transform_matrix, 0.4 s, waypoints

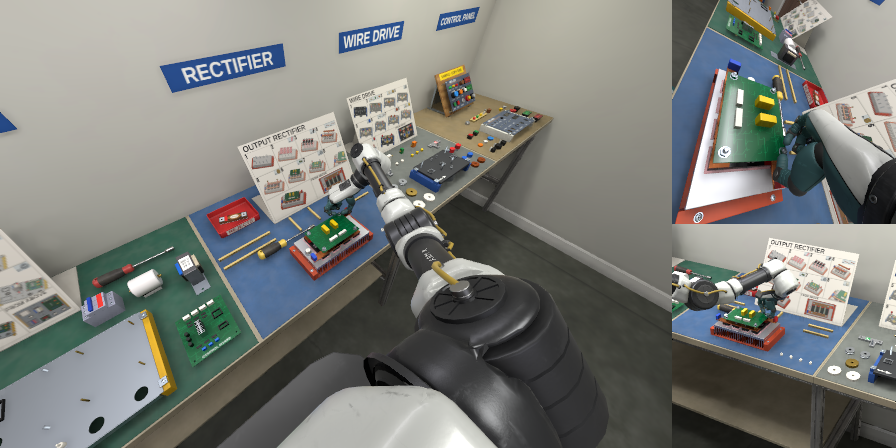R 506 -445 82, 4 8 -100, 47 88 9, 6, tips 17 32 106, 18 63 108, 6 44 74, -10 40 66, -22 39 60. Base. Head -40 48. Camera 53 -57 698, 51 -43 -74, -64 -77 0
matrix: -0.880 0.474 0.041 0.506 0.476 0.876 0.076 -0.445 0.000 0.086 -0.996 0.082; gripper: 0.006; thumb: 0.017 0.032 0.106; index: 0.018 0.063 0.108; middle: 0.006 0.044 0.074; ring: -0.010 0.040 0.066; little: -0.022 0.039 0.060
base: 0.000 0.000 0.000
head: -0.696 0.835

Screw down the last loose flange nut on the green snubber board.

matrix: -0.878 0.476 0.040 0.507 0.478 0.875 0.074 -0.445 0.000 0.085 -0.996 0.082; gripper: 0.000; thumb: 0.017 0.032 0.107; index: 0.018 0.053 0.108; little: -0.021 0.039 0.060
